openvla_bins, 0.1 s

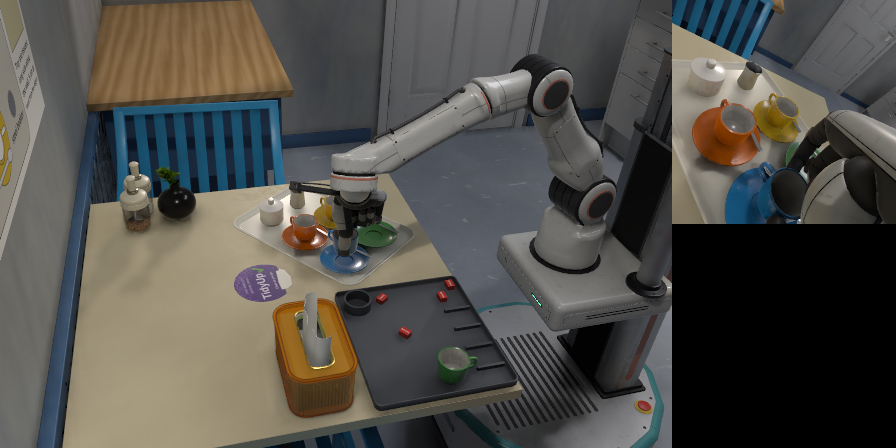R 21 40 1429, -4 82 57, 14 -56 82, 30, tips 22 31 159, 23 101 160, 9 64 89, -14 61 80, -31 60 72. Base. Camera 1655, 3 -82 -57

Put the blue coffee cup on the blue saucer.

128 130 129 128 130 129 27 128 128 128 128 128 128 128 128 128 128 128 128 128 128 128 128 128 128
